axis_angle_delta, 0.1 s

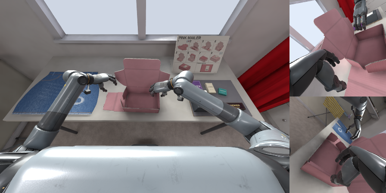R 470 -85 120, 17 2 -98, 15 99 5, 43, tips 17 17 123, 26 77 125, 6 77 125, -15 77 121. L 525 240 137, 11 -14 -98, -67 72 -18, 62, tips 17 -8 123, 27 -86 125, 6 -86 125, -16 -86 121. Base. Camera 119 0 668, 52 0 -85, 0 -100 0

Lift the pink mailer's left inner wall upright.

right position: 0.3 0.9 0.0; rotation: 0.03 0.90 -0.43 1.3; gripper: 4.9; thumb: 0.0 -0.4 0.0; index: 0.1 0.4 0.0; middle: 0.0 0.4 0.0; ring: -0.1 0.4 0.0
left position: 0.0 0.0 0.0; gripper: 6.2; thumb: 0.1 0.1 0.0; index: 0.0 0.0 0.0; middle: 0.0 0.0 0.0; ring: 0.0 0.0 0.0
base: 0.0 0.0 0.0
